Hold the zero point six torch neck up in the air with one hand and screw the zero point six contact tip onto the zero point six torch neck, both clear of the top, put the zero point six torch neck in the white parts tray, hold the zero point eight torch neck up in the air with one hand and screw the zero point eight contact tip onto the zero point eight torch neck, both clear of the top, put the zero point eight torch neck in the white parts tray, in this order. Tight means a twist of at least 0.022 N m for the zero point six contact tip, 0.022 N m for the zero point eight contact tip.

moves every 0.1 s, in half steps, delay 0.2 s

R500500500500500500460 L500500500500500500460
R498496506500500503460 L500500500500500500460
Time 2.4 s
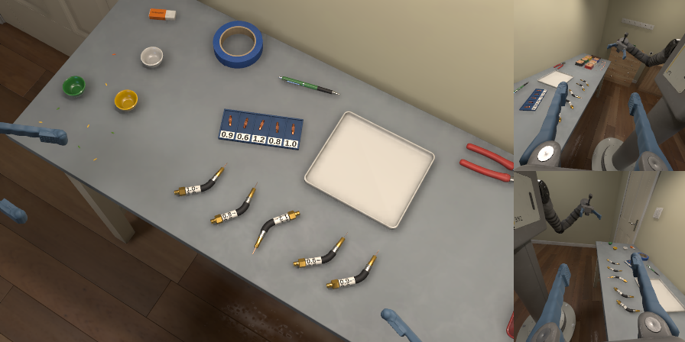C566 R525718279422518561555471579124e545732166 L412715345593521469469495405124e325759311

R498488516503502510460 L500500500500500500460
R494474535505504521500
R489460559509508536500
R486442581511510550460 L500500500500500500460
R483428599510510561460 L500500500500500500460
R481416605509508569460 L500500500500500500460
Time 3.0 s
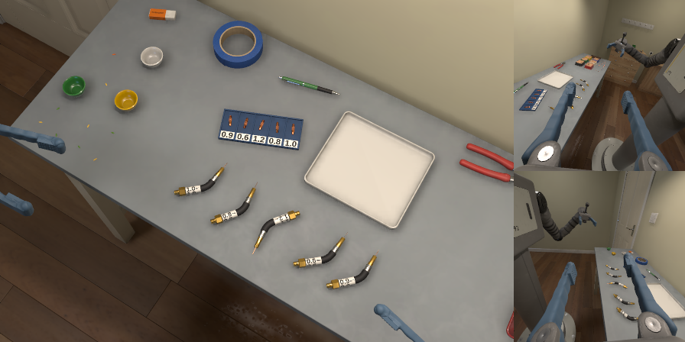C566 R524715284422508562559476577085e545735170 L412715345593521468469495405084e325759311

R478410608507504572460 L500500500500500500460
R477408607504500572460 L499500502500500500460
R474408604502496573475 L499500502500500500460
R468408603497490572500 L500500500500500500460
R463408599493486571500 L500500500500500500460
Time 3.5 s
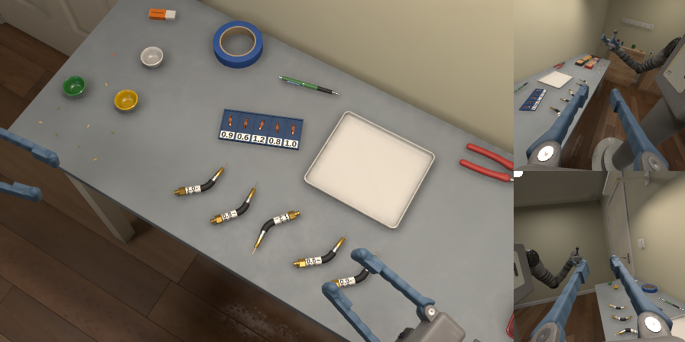C566 R520697306431468565567503574044e541753192 L412715345592521468469495405044e325759312

R456412599489480569500 L500500500500500500474
R449416597486478567500
R442422597483474564500
R433428595480472562500
R425438594478470558500
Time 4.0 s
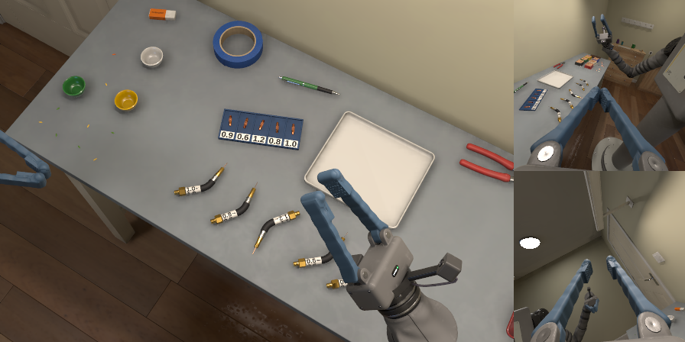C566 R511678328447440560547538580030e533762219 L412715345592521468468495405000e324759312

R416450592473470554500
R408464589469470549500
R401476586465470544500
R394490584462472539500
R392506580458474534500
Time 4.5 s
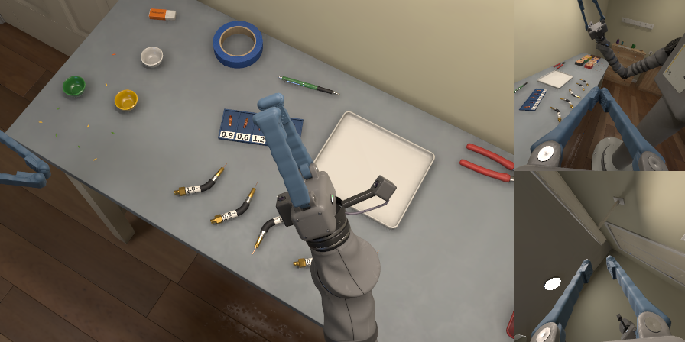C566 R495665348462430561507563577030e526760242 L412715345592521468468495405000e324759312

R390524576456478527500
R391542572452480522500
R393558566451484516500
R398572559450486511500
R404588551449490505500
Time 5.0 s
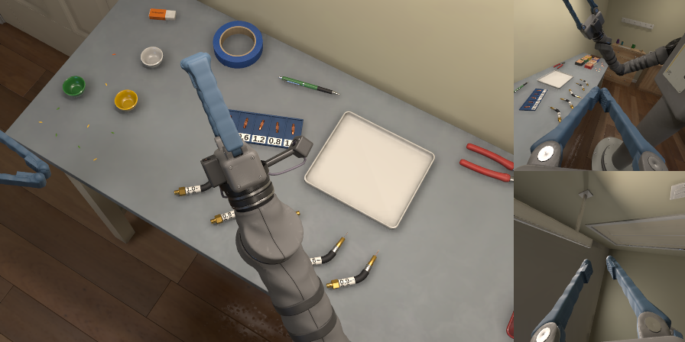C566 R471666366465441573476581554030e526751257 L412715345592521468469495405000e324759312

R411600544448492500500
R417610536449496495500
R424616529450498491500
R431624519449498488500
R443628510450500484500
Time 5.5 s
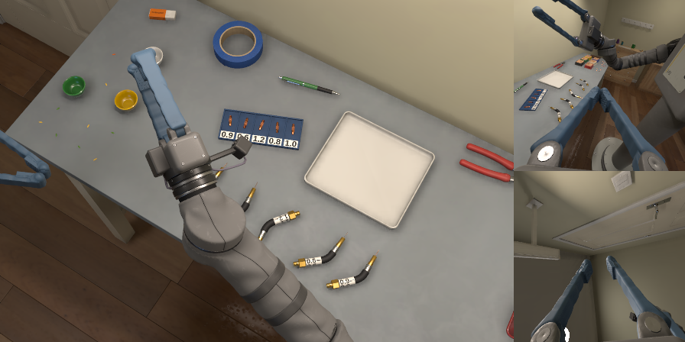C566 R451685377461469587469593519030e528741266 L412715345592521468469495405000e324759312

R453634503451502479500
R462638495452504475500
R472640487453504473500 L505504504499498502500
R482640480452504470500 L512510511498496503500
R494638474454504469500 L526524526493494507500
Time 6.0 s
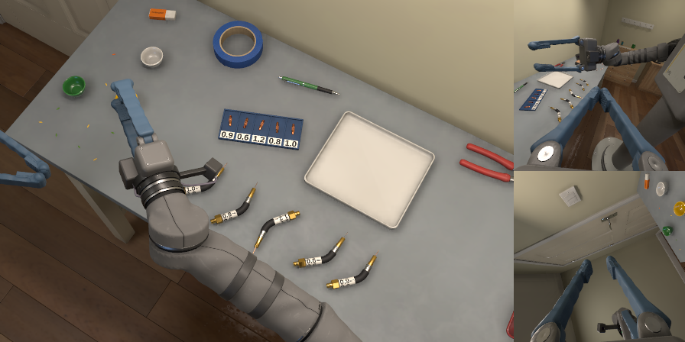C566 R438713379461506592480597485030e528733272 L412715345592521468469495405000e324759312

R507636466454506464500 L541540545489490512500
R521634458455506463500 L559556562485488517500
R530632452457506461500 L572566577482484521500e528492543
R540626448458506459500 L579572585481482523500e536494549
R550620445459508458500 L583576587480478525500e545496550
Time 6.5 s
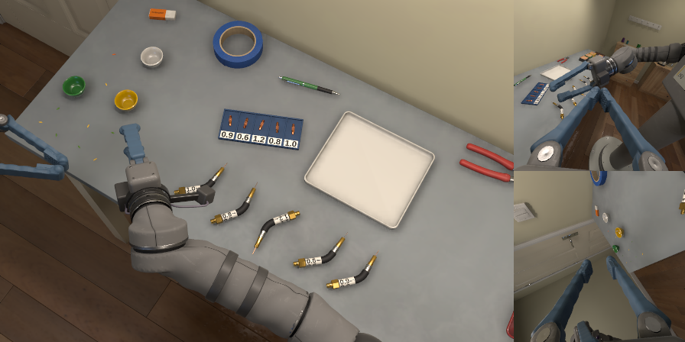C566 R437743373471544585501589454030e528728276 L419721352592525471474487404000e326758315

R563608440460508456500 L583576587481478523500e549496548
R577596438462508453500 L583576587481476523500e555498547
R590584437462508450500 L581576589481476523500e560498546
R600578434463510449500 L583576587481476523500e568498547
R606566436465510450500 L583578590482474521500e573498543
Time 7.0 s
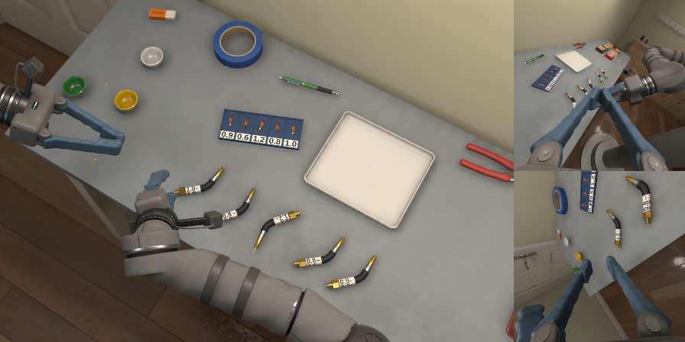C566 R449768361494572569523568430030e527724278 L436737370591537479490469405000e335756326

R612556438468512452500 L584576588482474521500e577496541
R618536443472514453500 L584576588482472521500e583496538
R626518446475516452500 L583576587480472520500
R631500449478516452500 L583576587481470519500
R636490453480516453500 L581576589483470520500
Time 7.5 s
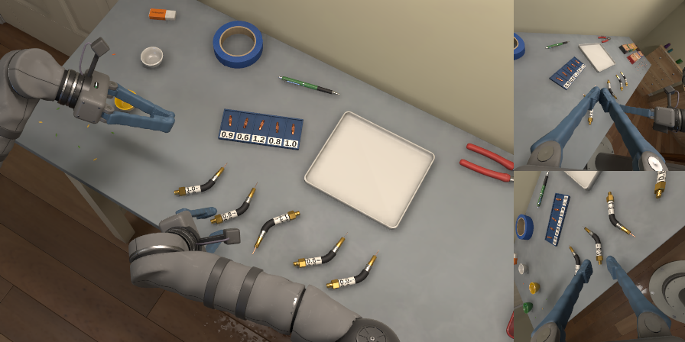C566 R472782347527583549537538415030e529718279 L454754389587549488512456411000e352755336

R636484455481518454500 L583576587484470518500
R635484457483518455500 L583574587484470518500e606476528
R624490462485516459500 L578574576487472515500e606476520
R610502468487514466500 L572570565489476512500e600474516
R586516481490510476500 L560566546493482510500e580478509
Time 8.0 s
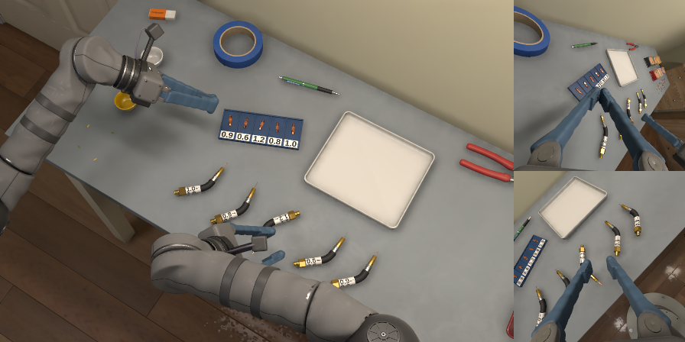C566 R501781336559574532535512407030e533709279 L471771408581559497536447423000e372751344

R560528492 L548558530e562484503
R540530499497504493500 L534546515499494504500e543492499
R523526502500502497500 L523532506
R510516503 L513518502
hold
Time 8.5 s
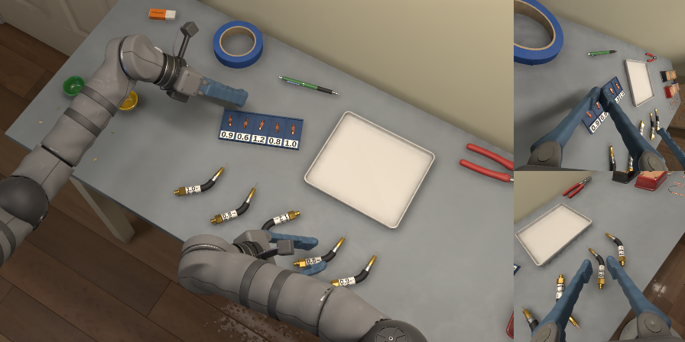C566 R519784332573565523530500405030e536709276 L484784418577564502547445431000e389746346

R502502501
L500500500
hold
hold
hold
R502502501
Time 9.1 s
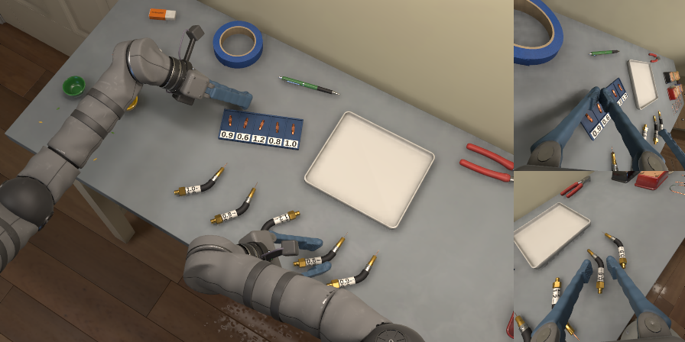C566 R520786333573564523530500404030e536711276 L485786418576564503548446431000e391746346

R504506501
R509512501
R513516502
R518518503
R518518503
R515518503
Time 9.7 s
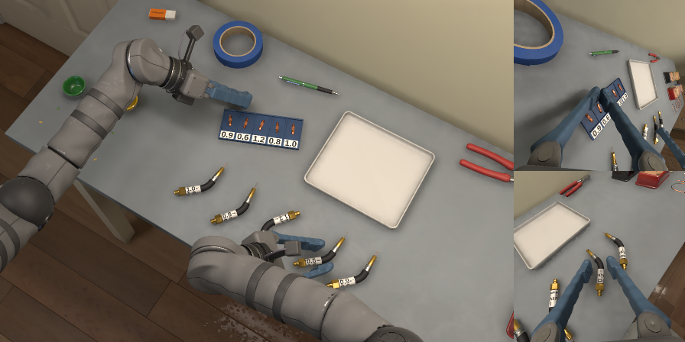C566 R522788333573564523530500404030e537712275 L485786418576564503548446431000e391746346

R510518503
R506514502
R504510501
R504508501
hold
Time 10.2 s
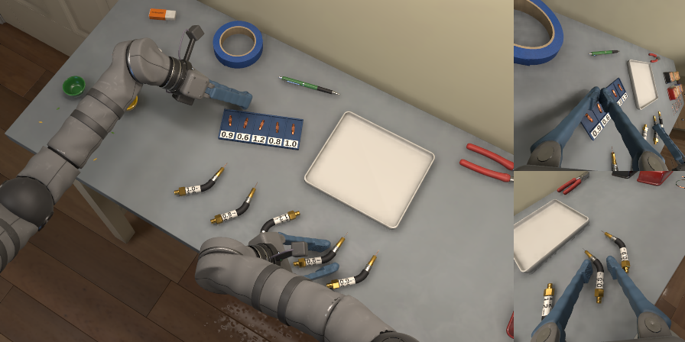C566 R525792334573564523530500405030e537714274 L485786418576564503548446431000e391746346

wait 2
R504508501500500500490
R504508501500500500490
R504508501500500500490
hold
R503506500500500500490
R503506500500500500490
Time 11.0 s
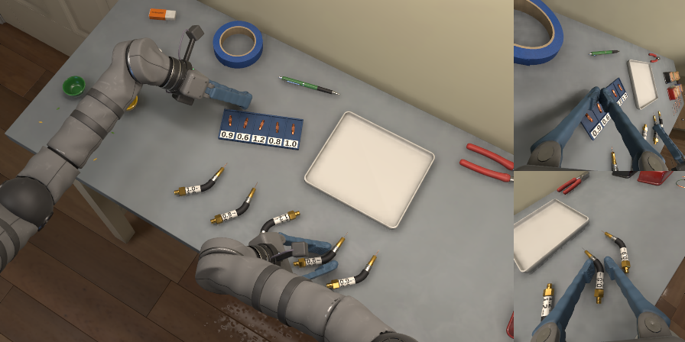C566 R525792334573564523530500405021e537714274 L485786418576564503548446431000e391746346

R502506501500500500493
R502506501500500500494
R502506501500500500494
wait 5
R503504500
R500500500
R501488498
R498476499
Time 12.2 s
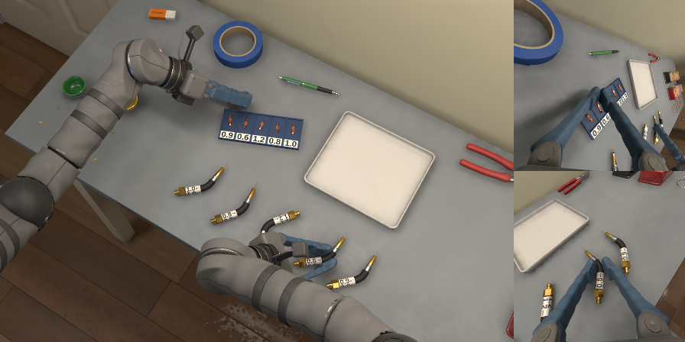C566 R525792334573564523530500405012e537715273 L485786418576564503548446431000e391746346

R493460503502500504500
R484452508503498510500
R468452526507496517500
R450460548510494527500
R432474574513490539500
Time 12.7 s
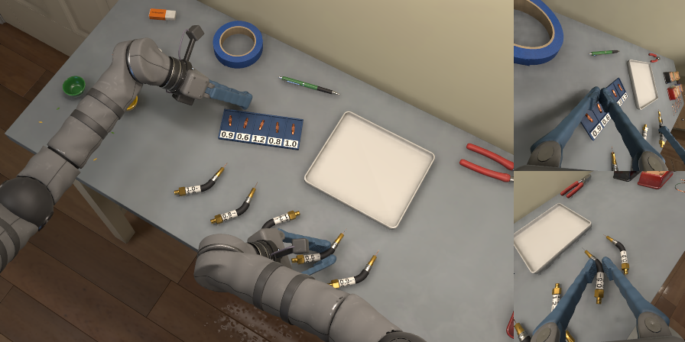C566 R523785335571566524531502405012e539711273 L485786418576564503548446431000e391746346

R419484592518486547500
R412490601520484554500
R408492603520484557500
R408490606519486559500
R408490606518486557500
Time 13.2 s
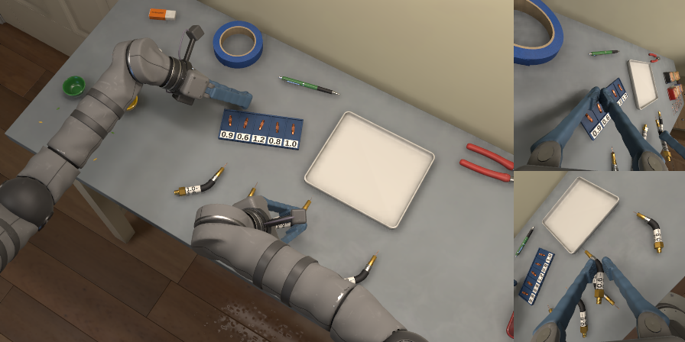C566 R508781352546581536534522408012e539710273 L485786418576564503548446431000e391746346

R406490605517486559500
R408490603515486558500
R417494598514488555500
R428500589512488548500
R448508571509492536500
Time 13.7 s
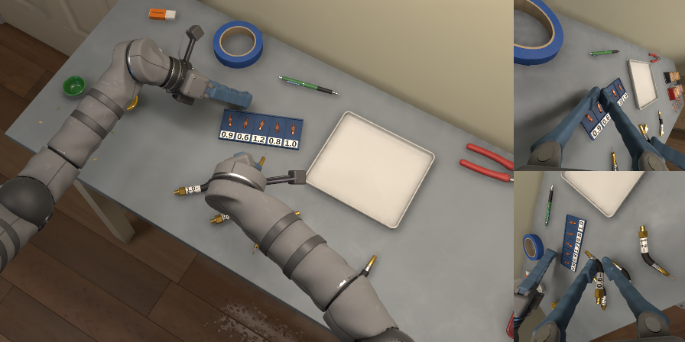C566 R488779374505588547527545415012e535716275 L485786418576564503548446431000e391746346

R467516553507494525500
R484516533
R494516518
hold
R500506503
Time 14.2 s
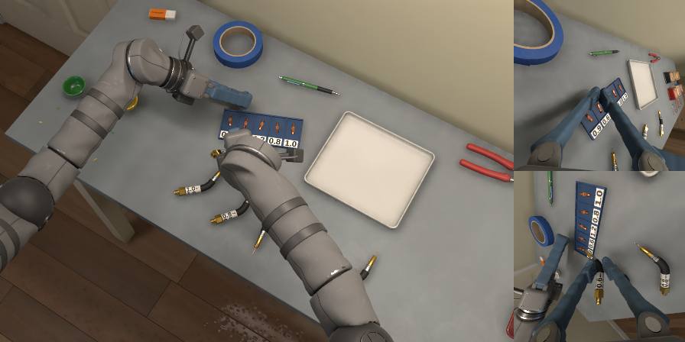C566 R479781387483584551521554418012e527722279 L485786418576564503548446431000e391746346

hold
hold
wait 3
L501500498
R500504500 L504502495
R502508501 L505504489
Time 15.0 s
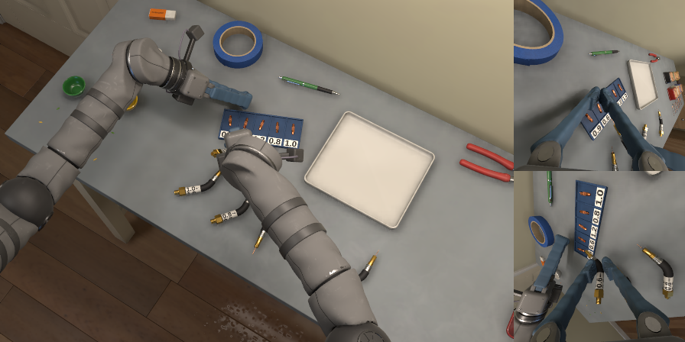C566 R479782388483584552521554419012e527722279 L485786418576564503548446431000e391746346

R503514502 L509506484
R502518504 L510508480
R502518504 L511508478
R502516504 L511510478
R504512505 L510508483
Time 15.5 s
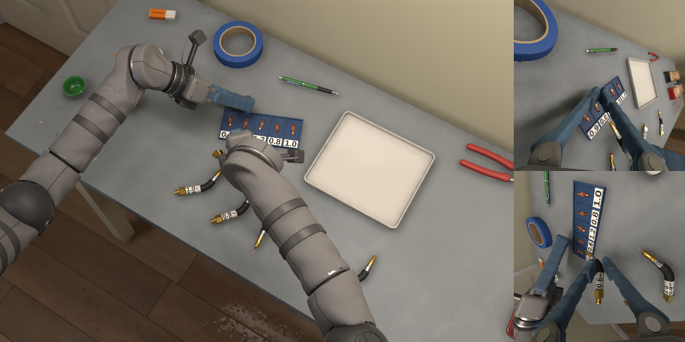C566 R479785388483584551521554418012e526723279 L487787415576564503548446431000e391748344

R503508507502498501500 L508510486
R501504506 L504510491
L502508497
L502506501
L500504503
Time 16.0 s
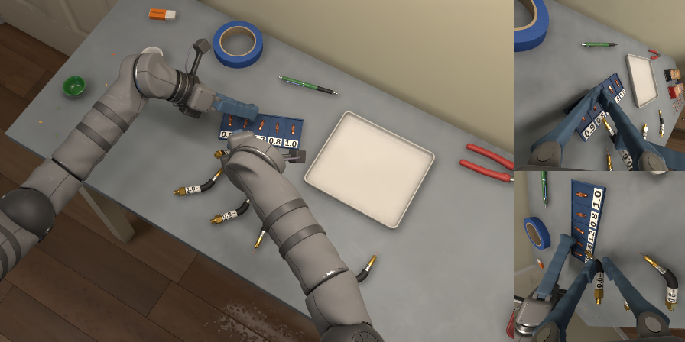C566 R480787389483584552521555419012e525725279 L488789412576564503548446431000e390751342

R500500500 L500504503
hold
hold
L500502500
R500500500
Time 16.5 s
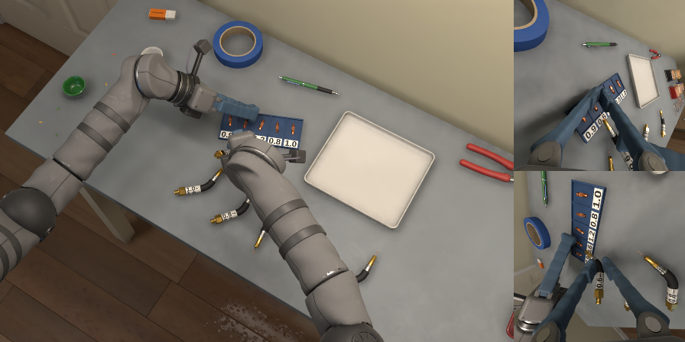C566 R480787389483584552521555419012e525725279 L489790413576564503548446431000e391750342

hold
hold
hold
hold
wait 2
R500502500501500498500
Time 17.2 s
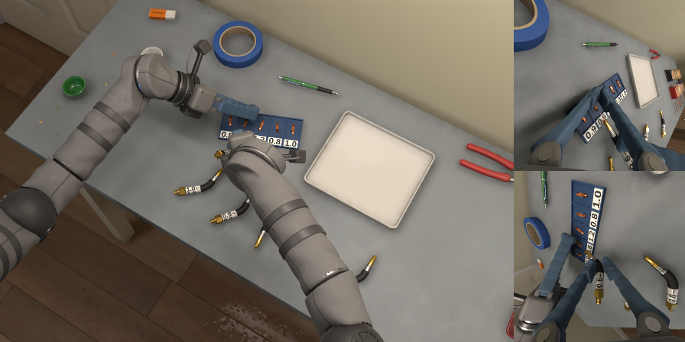C566 R480787389483584552521555419012e525725279 L489790413576564503548446431000e391750342

R500504500503500500500
R500504500506498499500
R502506501506498499500
R502506501508496499500
R501506498
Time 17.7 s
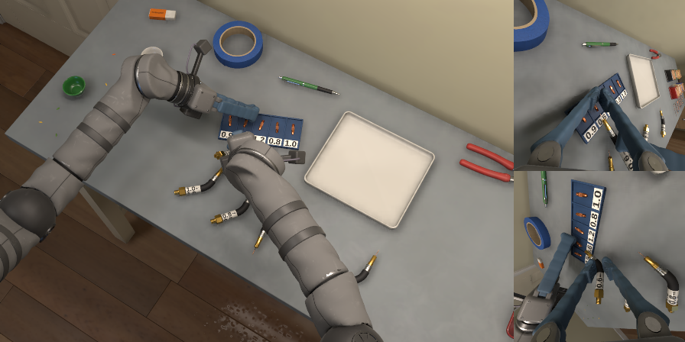C566 R480787389483583553522556420012e525726279 L489790413576564503548446431000e391750342

R501506498507498497500
R502504501506498499500
hold
R500500500
hold
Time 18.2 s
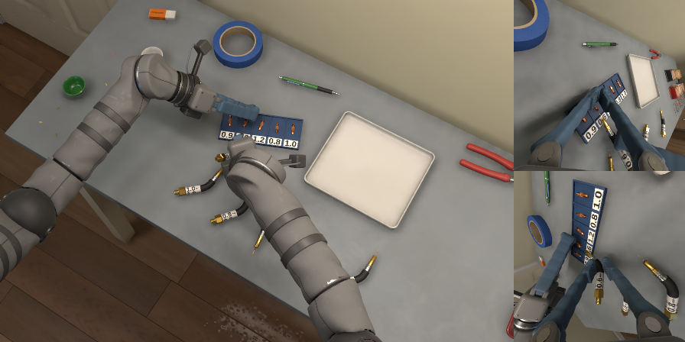C566 R480789389483581557524559423012e526728277 L489790413576564503548446431000e391750342

hold
R500500500
hold
hold
hold
hold
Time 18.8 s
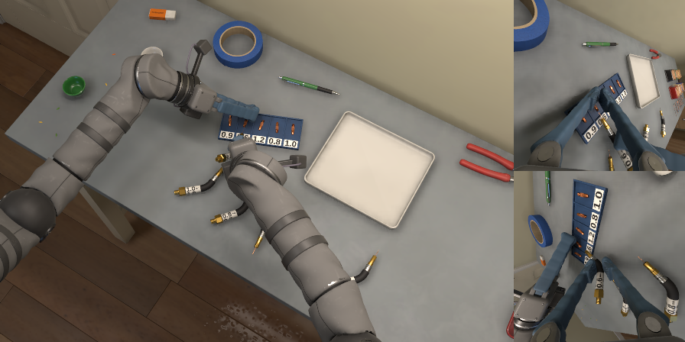C566 R480789389482580557524560424012e526728277 L489790413576564503548446431000e391750342

hold
R500498503
hold
R501498506
R501500506
R501500506
R501502506
R503502507
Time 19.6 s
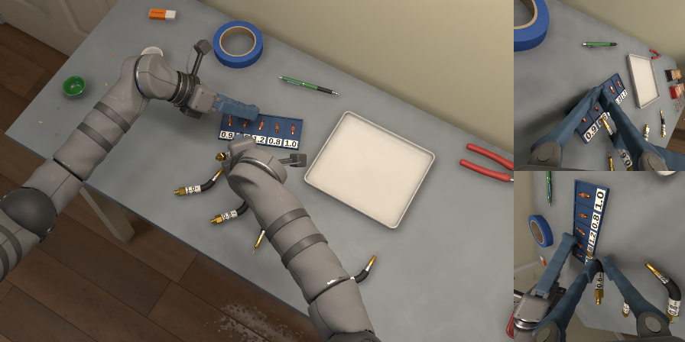C566 R480789390482580557524560424012e526728277 L489790413576564503548446431000e391750342

R504502508
R503502510
R503502510
R503502510
R501500508
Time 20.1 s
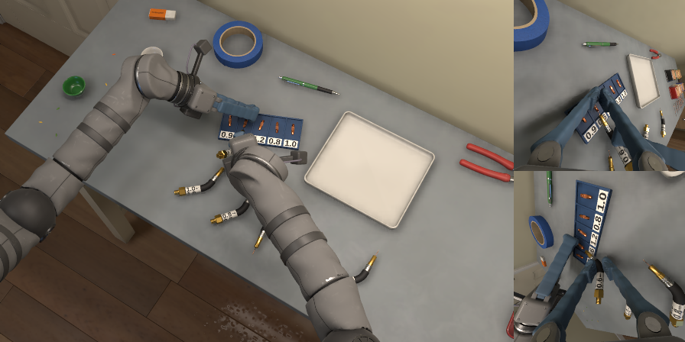C566 R481789392482580557524560424012e525728278 L489790413576564503548446431000e391750342

R501500506
R500500503
hold
hold
hold
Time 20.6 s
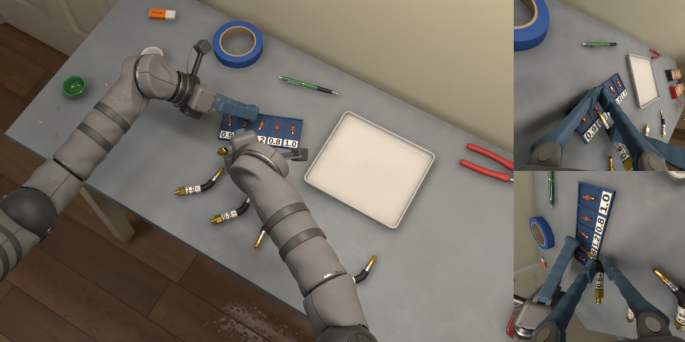C566 R481789393482580557524560424012e523727279 L489790413576564503548446431000e391750342

hold
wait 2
L500496500500500500516
L500490500
L500482500
L499478502
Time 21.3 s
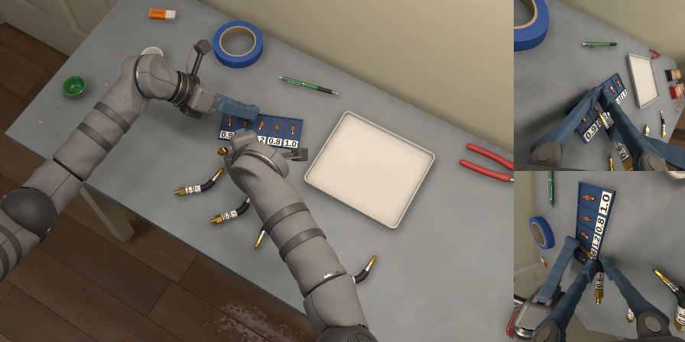C566 R481789393482580557524560424012e523727279 L489790412576564503548446431000e391750342

L496476502
L493472507
L487462511496496499500
L482450514487492498500
L478444514470480498500e493486513
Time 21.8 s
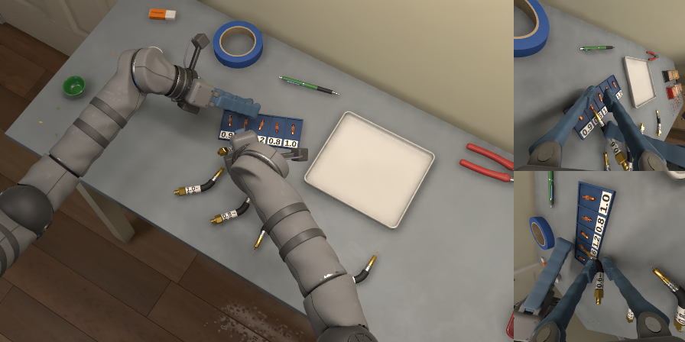C566 R481789393482580557524560424012e523727279 L488785413576564503548446431016e390750343

L475444511451466496500
R500498497 L478452504429452495500
R499496494 L480460498412440495500e493490510
R497490490503500500500 L482466494402436498500
R497484488507500497500 L480468493397434499500
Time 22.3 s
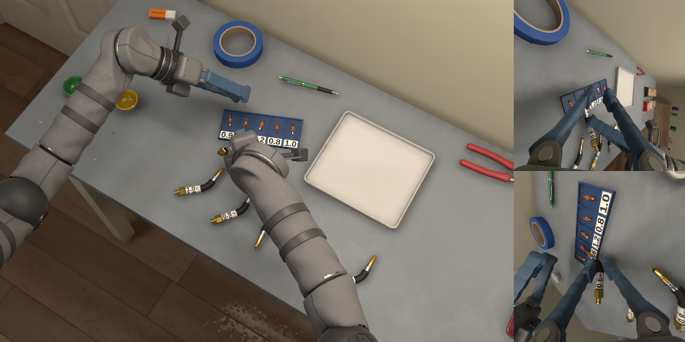C566 R481789393482580557524560424012e524727279 L483774415578563500559427465016e388747346

R496472485514500495500 L482470494396434501500e493490510
R498464486519498494500 L482470494396434501500
R503456500529494491500 L483468493396434504500
R512456521537488487500 L481468491395436505500e493492507
R522458548543482482500 L481470491393436508500
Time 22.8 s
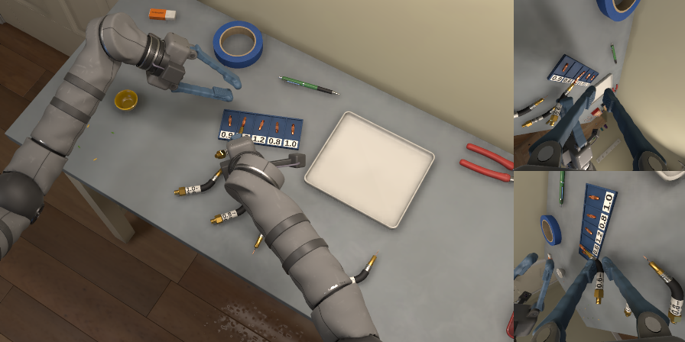C566 R480784390485575564527565429012e528728275 L479767414580559492554434553016e387745348

R531462567548478475500 L481470496393438508500
R534460576551472470500 L482470494393438511500e495486511
R533458573554468467500 L483470493392440513500
R531452567554464463500 L480470493392442516500
R527450554554462460500 L480468493391442514500e495486511
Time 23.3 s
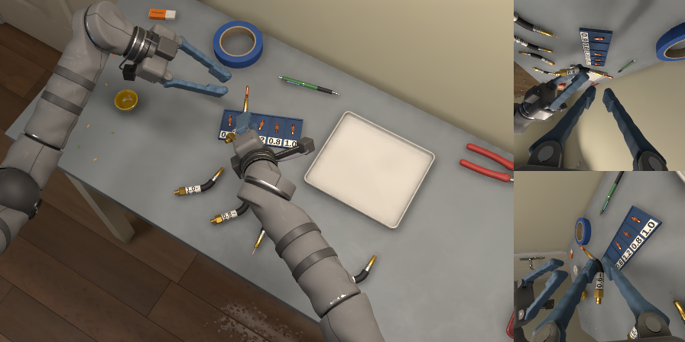C566 R486775402483554583548578459012e530730272 L475760412582555486516502599016e386743349

R522450541553458457500 L482468494391444517500
R517454525550452455500 L482468494391444520500
R511458508546448454500 L483470493393448521500
R509466491538446454500 L487474491399452520500
R509476474532444456500 L497484490415460518500
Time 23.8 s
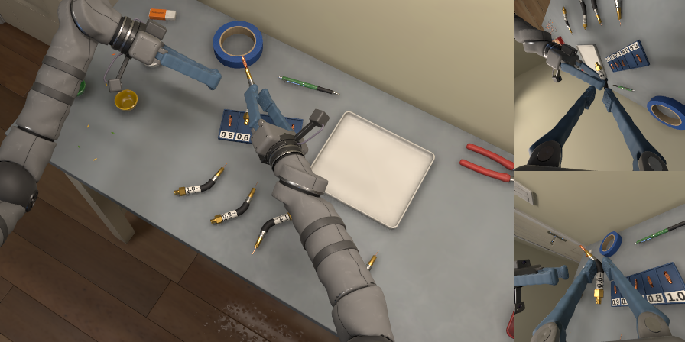C566 R491765412468527591576565508012e531725275 L471753411583551478473572564016e385741351

R510486463525446459500 L510492490435470515500
R513494458517450463500 L523504489459482509500
R513500458512456467500 L528510488479490505500
R510500465506466475500 L524514490
R509500474505476484500 L520512492
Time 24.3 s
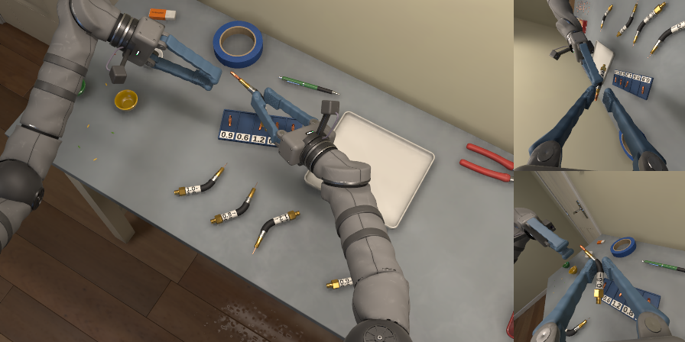C566 R493761406441522578580533550012e532714278 L472751409584547473454588510016e388740351

L510506497500500500500
hold
R498500499
L500500500
hold
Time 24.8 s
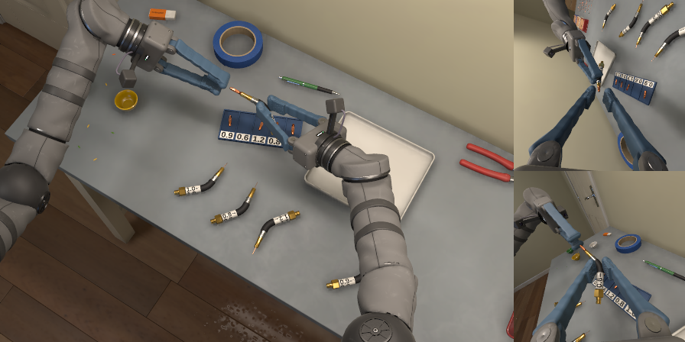C566 R494761402434526570575524562012e532711280 L475753408584547473454588508016e390741350

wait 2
L503502500
R500500500498500499500 L506502499
L510506497
L512506497498502499500
L516510495
L518508496
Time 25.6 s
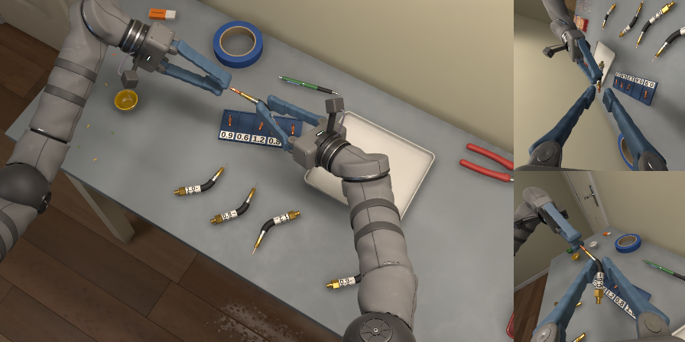C566 R494762402434527570575524562012e532711280 L476753408584547473454588508016e391741350

L519510494
L518510496
L516510495
L514508495
L510504497
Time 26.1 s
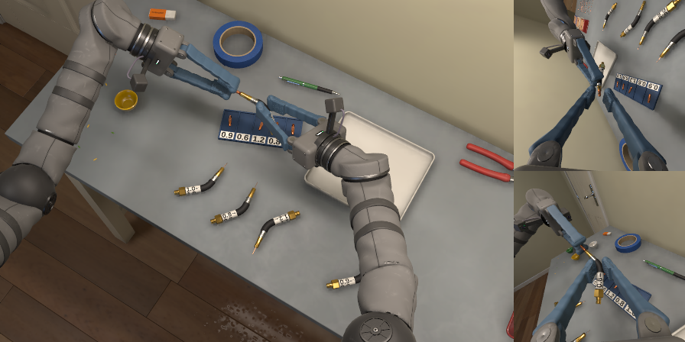C566 R494762402434527570575524562012e532710280 L480756407584546472454588508016e393741349

L507504497
hold
hold
hold
L500500500500500497484
